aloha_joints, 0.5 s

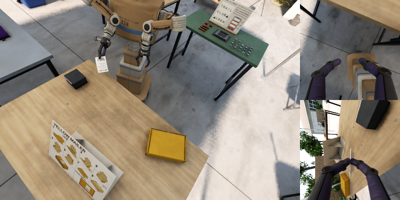R joints 122 -3 -119 121 -84 -39 40, 491 -110 224, 87 0 -50, -50 0 -87, 0, tips 0 -5 146, 0 6 146. L joints 120 23 -112 129 -69 2 -76, 349 181 136, 21 0 -98, 0 -100 0, 45, tips 0 31 146, 0 -31 147. Torso joints 473. Base. Camera 1189 351 952, -54 -2 -84, -26 96 15
[2.091, 0.396, -1.954, 2.248, -1.200, 0.033, -1.334, 0.36, 0.000, 0.031, 0.146, 0.000, -0.031, 0.147, 2.126, -0.056, -2.070, 2.109, -1.466, -0.681, 0.692, 0.00, 0.000, -0.005, 0.146, 0.000, 0.006, 0.146, 0.473, 0.000, 0.000, 0.000]

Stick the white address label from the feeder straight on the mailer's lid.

[2.090, 0.397, -1.954, 2.247, -1.200, 0.033, -1.336, 0.36, 0.000, 0.031, 0.146, 0.000, -0.031, 0.146, 2.126, -0.057, -2.070, 2.107, -1.465, -0.681, 0.690, 0.00, 0.000, 0.008, 0.139, 0.000, -0.009, 0.139, 0.473, 0.005, 0.041, -0.031]
